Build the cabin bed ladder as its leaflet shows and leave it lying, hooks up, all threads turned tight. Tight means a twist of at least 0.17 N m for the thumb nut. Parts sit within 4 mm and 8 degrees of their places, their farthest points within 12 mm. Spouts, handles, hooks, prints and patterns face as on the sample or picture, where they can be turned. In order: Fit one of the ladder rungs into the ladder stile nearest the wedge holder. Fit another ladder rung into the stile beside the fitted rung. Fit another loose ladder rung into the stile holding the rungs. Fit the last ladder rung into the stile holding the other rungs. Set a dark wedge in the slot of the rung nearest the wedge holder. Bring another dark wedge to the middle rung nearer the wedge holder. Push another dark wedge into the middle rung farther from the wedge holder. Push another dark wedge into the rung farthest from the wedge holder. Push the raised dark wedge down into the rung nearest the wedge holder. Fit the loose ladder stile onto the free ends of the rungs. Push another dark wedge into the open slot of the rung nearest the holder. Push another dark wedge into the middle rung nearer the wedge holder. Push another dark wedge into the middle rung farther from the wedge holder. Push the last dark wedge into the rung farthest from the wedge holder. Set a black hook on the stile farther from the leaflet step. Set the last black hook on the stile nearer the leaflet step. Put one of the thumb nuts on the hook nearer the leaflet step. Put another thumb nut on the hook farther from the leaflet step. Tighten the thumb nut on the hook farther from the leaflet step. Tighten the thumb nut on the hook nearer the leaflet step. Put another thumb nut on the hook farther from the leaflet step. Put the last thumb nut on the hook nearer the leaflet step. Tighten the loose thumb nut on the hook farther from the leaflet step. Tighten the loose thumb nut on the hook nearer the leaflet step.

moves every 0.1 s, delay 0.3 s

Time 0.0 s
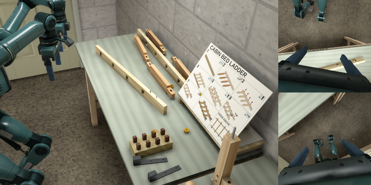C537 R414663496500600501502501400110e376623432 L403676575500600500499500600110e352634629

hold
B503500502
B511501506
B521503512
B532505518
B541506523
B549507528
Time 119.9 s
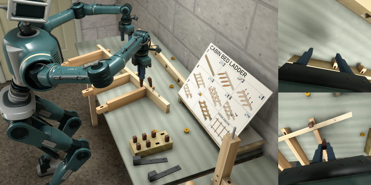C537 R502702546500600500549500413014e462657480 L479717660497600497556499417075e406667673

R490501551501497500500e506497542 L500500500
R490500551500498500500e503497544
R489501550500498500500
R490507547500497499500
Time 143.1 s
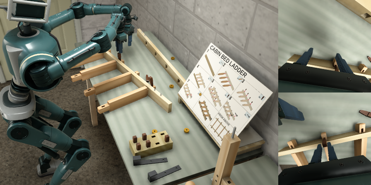C537 R470715630500600501556500417015e454661557 L478716660497600497556499417075e406667673

hold
hold
R500506500
R499511500
R500514499e502504499
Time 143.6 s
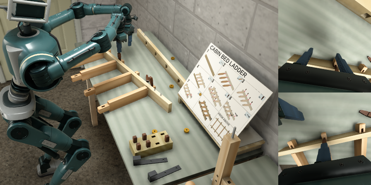C537 R470715630500600501556500417000e454661557 L478716660497600497556499417075e406667673

R499518499e502505500
R498523499
R498529499
R499533499
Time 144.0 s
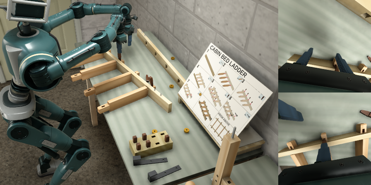C537 R470716630501600502555501417000e454662556 L478716660497600497556499417075e406667673

R498534498
R497534498
R497533498498500502500
R497529498
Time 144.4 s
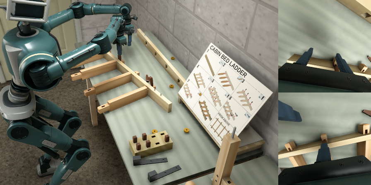C537 R470720631502600502555501417000e455663556 L478716660497600497556499417075e406667673

hold
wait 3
R497516498
R497506498
R497497498
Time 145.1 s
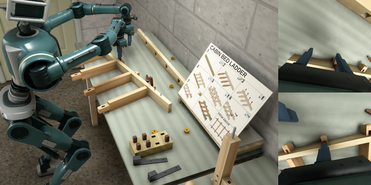C537 R470723631502600502555501417000e455665556 L478716660497600497556499417075e406667673

R497489498499500501532
R500489499
R500496500
hold
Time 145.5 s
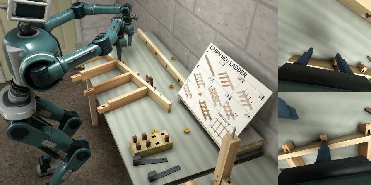C537 R469722630500600500556500417000e455665556 L478717660497600497556499417075e406667673

hold
hold
hold
hold
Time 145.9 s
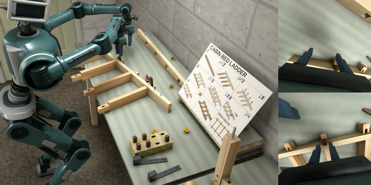C537 R469720630500600500555500417031e455664556 L478716660497600497556499417075e406667673

hold
hold
R500501500
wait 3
R502494490e505490490
R505489479500501500500
R509491464500502500500
R511496453500502500500
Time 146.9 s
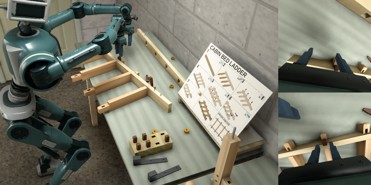C537 R469720630500600500555500417032e455664556 L478716660497600497556499417075e406667673

R513499448500502500500
R512500447499502501500e515493448
R512500446499502501500
R512500446500502500500
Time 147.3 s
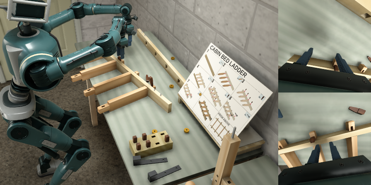C537 R473716615501600501554500416032e463659541 L478716660497600497556499417075e406667673

R513500447500502500500
R513500448499502500500
R512500448499502501500e496498453
R512500447499502501500
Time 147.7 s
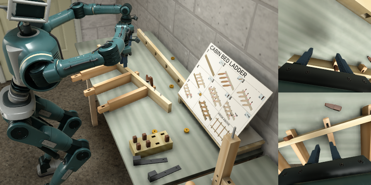C537 R478716591501600501551501414032e468657517 L478716660497600497556499417075e406667673

R512500447499502500500
R512500447499502500500
R512500447500502500500
R512500447500502500500e482505458
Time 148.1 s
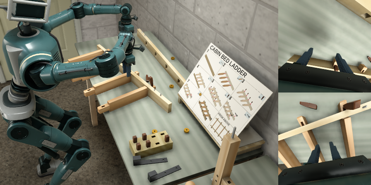C537 R484716568500600501548501412032e467657495 L478716660497600497556499417075e406667673

R513500447499502500500e480505461
R513499448499502500500e480508465
R512500448500502500500e479509468
R512500447500502500500e477509469
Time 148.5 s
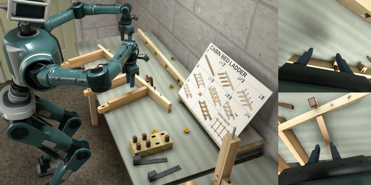C537 R489716544500600501546500411032e460660474 L478716660497600497556499417075e406667673

R512500446499502500500e478510473
R512499447499502500500e479509477
R512500448500502500500e480509480
R512500447500502500500e481507483
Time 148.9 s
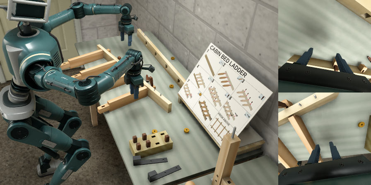C537 R495716521500600501543501410032e451664459 L478716660497600497556499417075e406667673

R512500447499502500500
R513499447499502500500
R513499447500502500500
R512500447500502500500
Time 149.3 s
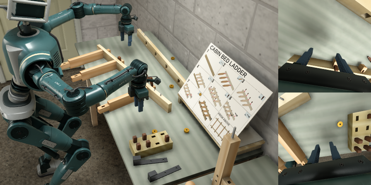C537 R500716497500600501540501408032e441668450 L478717660497600497556499417075e406667673

R512500447499502499500
R511502451499502499500
R508506464499502500500
R506509477
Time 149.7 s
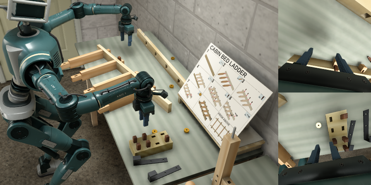C537 R505715473500600501537501407032e436671446 L478716660497600497556499417075e406667673

R503506489
hold
hold
hold
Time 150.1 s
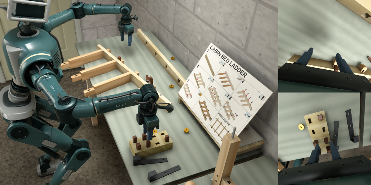C537 R509718456500600501535501406032e435672445 L478716660497600497556499417075e406667673

hold
R501509501
R501517501
R500518500
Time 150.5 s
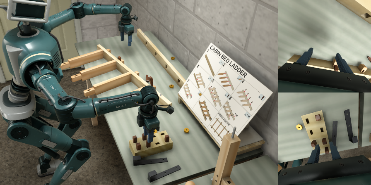C537 R509718455500600500535500406032e435672445 L478716660497600497556499417075e406667673

R500516500
R500510500
R500503500501500500500
hold
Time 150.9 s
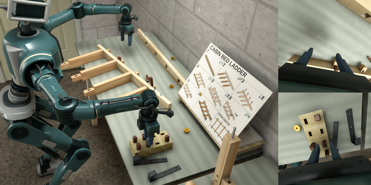C537 R509724456500600500535500406032e435673445 L478717660497600497556499417075e406667673

R500500500500500500468
R500500500
hold
hold
